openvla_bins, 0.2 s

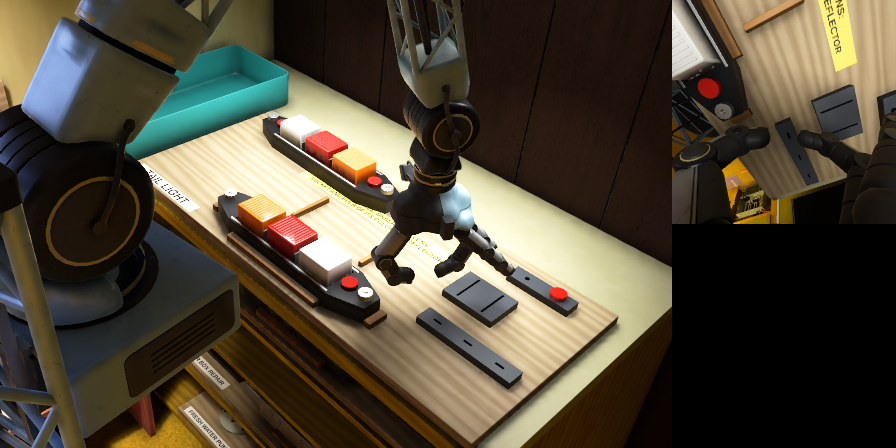R 136 81 1132, -1 80 60, 96 -16 22, 33, tips 0 -29 158, 30 124 158, 0 27 160, -30 125 157. Base. Camera 827, 4 -80 -60

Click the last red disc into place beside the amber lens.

170 126 133 128 120 123 55 128 128 128 128 128 128 128 128 128 128 128 128 128 128 128
